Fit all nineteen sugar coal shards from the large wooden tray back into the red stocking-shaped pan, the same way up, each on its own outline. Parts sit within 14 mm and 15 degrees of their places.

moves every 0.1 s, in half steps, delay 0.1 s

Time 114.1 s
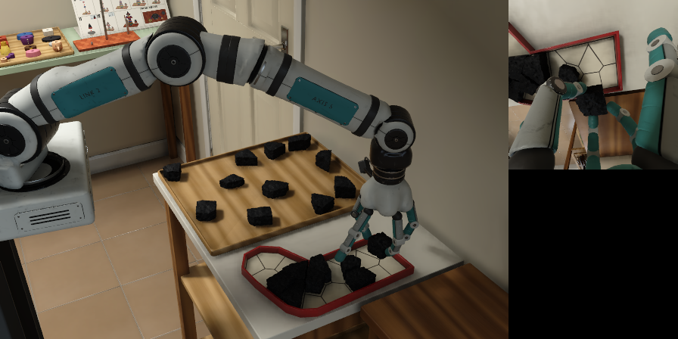C531 R560687485500600500580500440048t500470647i606466635m519525647r480527647l391465633e465587493

R495528503
R495536503
R498534501
R498534499
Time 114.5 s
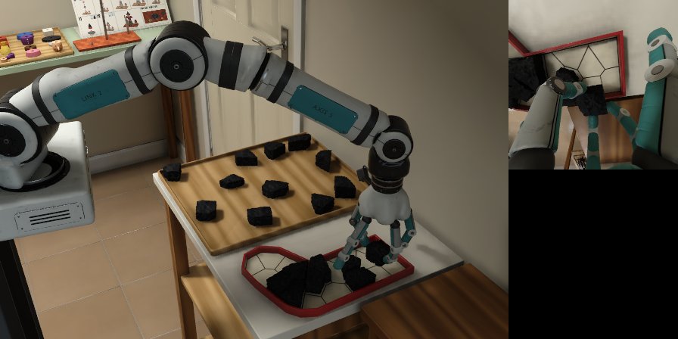C531 R559694486500600500580500440048t500469647i606466635m519525647r480527647l391465633e466590493

R498532499
R498526499
R496522499
R499514498
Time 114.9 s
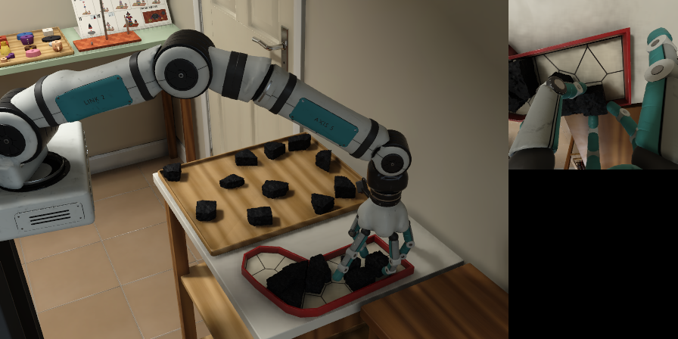C531 R559700485500600500580500440048t500470647i606466635m519525647r480527647l391465633e467593493

R499510498
R499504498
hold
R498498499
